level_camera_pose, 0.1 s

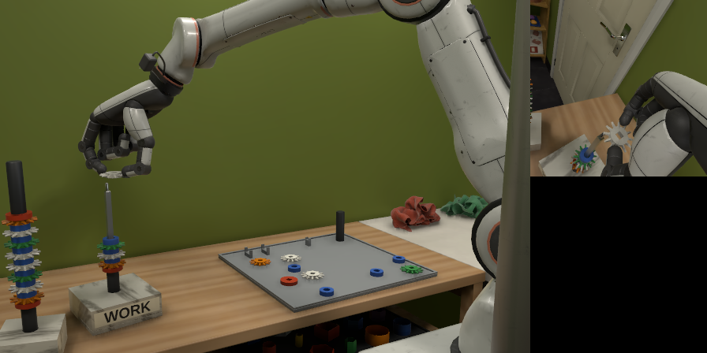R -284 184 972, -11 99 -13, -92 -5 40, 21, tips 24 37 154, 24 97 156, 9 62 94, -14 59 84, -31 58 76. Base. Camera 448, 0 19 98, 100 1 0
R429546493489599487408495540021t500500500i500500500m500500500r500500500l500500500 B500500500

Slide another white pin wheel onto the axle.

R427546490489599487409495540007t501504499i500497499l501500500
